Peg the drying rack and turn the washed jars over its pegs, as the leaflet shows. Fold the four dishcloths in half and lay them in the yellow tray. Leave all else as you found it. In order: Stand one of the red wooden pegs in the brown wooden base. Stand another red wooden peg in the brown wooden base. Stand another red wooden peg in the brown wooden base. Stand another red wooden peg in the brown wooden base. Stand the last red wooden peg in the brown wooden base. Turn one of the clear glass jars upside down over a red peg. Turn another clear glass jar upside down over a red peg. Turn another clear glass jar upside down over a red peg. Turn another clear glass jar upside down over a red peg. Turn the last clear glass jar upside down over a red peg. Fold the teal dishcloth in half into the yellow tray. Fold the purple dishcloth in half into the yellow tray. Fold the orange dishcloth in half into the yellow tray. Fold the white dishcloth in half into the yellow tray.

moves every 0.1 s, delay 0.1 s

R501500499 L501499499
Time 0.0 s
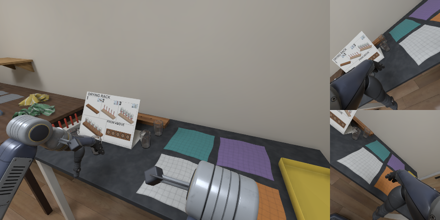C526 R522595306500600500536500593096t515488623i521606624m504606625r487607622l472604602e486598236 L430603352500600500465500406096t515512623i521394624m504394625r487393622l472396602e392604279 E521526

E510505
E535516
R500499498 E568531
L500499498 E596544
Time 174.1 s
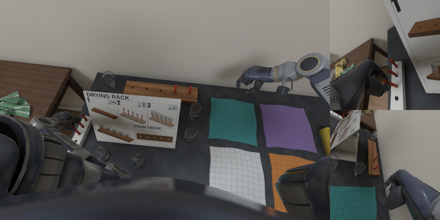C564 R584637342500600500423500564014t515526624i515568626m506544574r490540566l479539559e622582252 L385673310495599488534490406001t515464624i516442625m507456569r490459561l478460555e457630248 E506564

L500479500
L499472500
L499464499
L500457499
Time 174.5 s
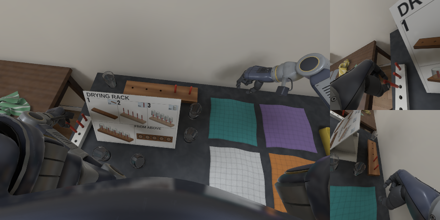C564 R584637342500600500423500564014t515526624i515568626m506544574r490540566l479539559e622582252 L385660310496599488534490406001t515464624i516442626m507456569r490459561l478460555e453630248 E506564

L500454501
L500457509500501500500
L500464517500503499500
L501476519501509498500e466495510
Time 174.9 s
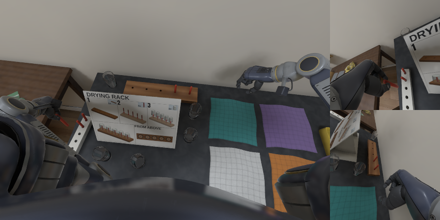C564 R584637342500600500423500564014t515526624i515568626m506544574r490540566l479539559e621582252 L386641313495599488533490406001t515464624i516442626m507456569r490459561l478460555e442630249 E506564

L501488518501515498500
L501495521501517498500
L501498524501517498500
L502499527502517498500t502495499m500500499r500500499
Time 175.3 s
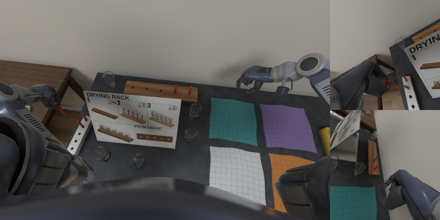C564 R584637342500600500423500564014t515526624i515568626m506544574r490540566l479539559e622582252 L386636323496599490511490401001t515464624i516442626m507456569r490459561l478460555e429628253 E506564

L502500529502517498500
L502501529502517499500
L502500529502517499500
L502500529502517498500
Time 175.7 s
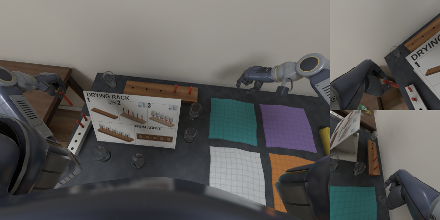C564 R584637342500600500423500564014t515526624i515568626m506544574r490540566l479539559e622582252 L387637336496600493484492402001t516464624i516442626m507456568r490459561l478460555e418624259 E506564

L503500529502517498500
L504500528502516498500
L506500527502516498500
L508500525502517499500
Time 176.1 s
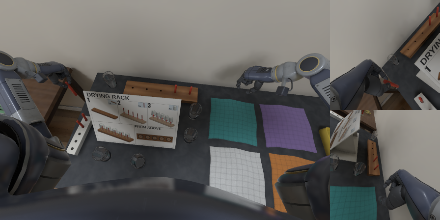C564 R584637342500600500423500564014t515526624i515568626m506544574r490540566l479539559e622582252 L389637350498600496459495409001t516464624i516442626m507456568r490459561l478460555e409618267 E506564

L510500524501517499500
L512500523501517498500
L514500522502517498500
L516500520502517498500
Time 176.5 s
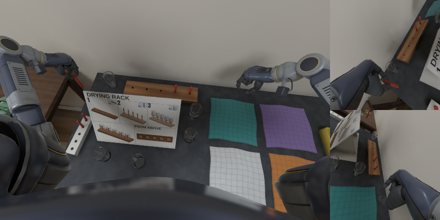C564 R584637342500600500423500564014t515526624i515568626m506544574r490540566l479539559e622582252 L393637360499600497439497421001t516464624i516442626m507456568r490459561l478460555e404610277 E506564

L520500518502515499500t499495499e497486520
L530500519501509499500e503492516
L540500519
L545500514500501500500
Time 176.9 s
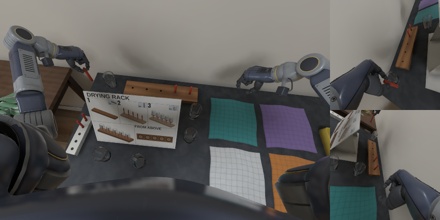C564 R584637341500600500423500564014t515526624i515568626m506544574r490540566l479539559e622582251 L405638370501600499423500436001t515464625i516442626m507456568r490459561l478460555e404605285 E506564

L547500508
L548500503501500500500
L548500500
L548500499
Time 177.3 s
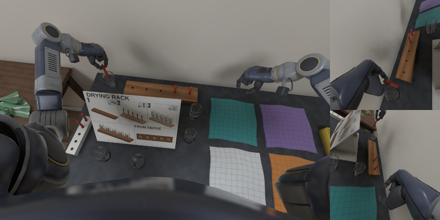C564 R584637341500600500423500564014t515526624i515568626m506544574r490540566l479539559e622582251 L426638374500600499423500436001t515464625i516442626m507456568r490459561l478460555e410609288 E506564

L548500499
L548500499e512505503
L548500499
L548500499
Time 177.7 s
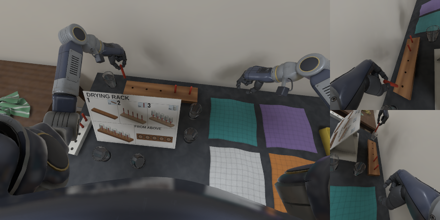C564 R584637341500600500423500564014t515526624i515568626m506544574r490540566l479539559e622582251 L448638374500600499423500436001t515464625i516442626m507456568r490459561l478460555e417612288 E506564

L548500500
L548500500
L548501499t502495499
L547502499
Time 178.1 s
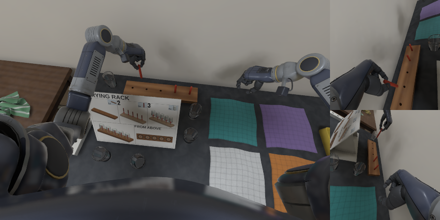C564 R584637341500600500423500564014t515526624i515568626m506544574r490540566l479539559e622582251 L470638375500600499423500436001t515464625i516442626m507456568r490459561l478460555e423613292 E506564

L545505499
L538512499
L529519499e510500503
L516521499
